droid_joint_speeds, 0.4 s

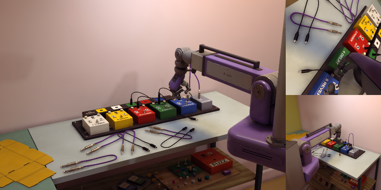R joints 17 92 70 3 -83 -81, 589 -182 123, -12 -55 -83, 44 72 -54, 10, tips 18 27 104, 17 68 105, 6 36 87, -8 32 78, -18 32 70. Torso joints 649. Base. Camera -447 1348 797, 61 -71 -34, -76 -64 -2

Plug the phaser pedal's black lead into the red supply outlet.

[0.18, -0.17, -0.032, 0.40, -0.05, -0.83, 0.90, 0.000, 0.000, 0.000, 0.000, 0.000, 0.000, 0.000, 0.000, 0.000, 0.000, 0.000, 0.000, 0.000, 0.000, 0.000, 0.000, 0.000, 0.000, 0.000]
